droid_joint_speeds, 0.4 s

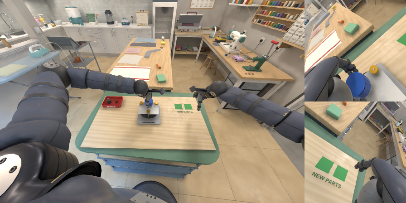R joints 82 25 -91 80 -123 58 -131, 665 -68 163, 0 -1 -100, 97 26 -1, 96, tips 15 -12 123, 24 105 124, 6 106 125, -10 40 66, -22 39 60. L joints 95 52 -111 113 47 -68 89, 553 231 160, 0 -1 -100, -97 -24 0, 59, tips 16 -10 125, 24 -84 125, 6 -84 126, -10 -40 66, -22 -39 59. Torso joints 793. Base. Head 22 46. Camera 125 31 646, 65 26 -72, 38 -93 0

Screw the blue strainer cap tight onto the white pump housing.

[-0.01, 0.00, 0.01, 0.00, -0.01, 0.01, 0.00, 0.00, 0.000, 0.000, 0.000, 0.000, 0.000, 0.000, 0.000, 0.000, 0.000, 0.000, 0.000, 0.000, 0.000, 0.000, 0.000, -0.12, -0.60, 0.17, -0.52, 0.56, -1.20, 1.63, 0.38, 0.000, 0.000, 0.000, 0.000, 0.000, 0.000, 0.000, 0.000, 0.000, 0.000, 0.000, 0.000, 0.000, 0.000, 0.000, 0.001, 0.000, 0.000, 0.000, 0.00, 0.00]
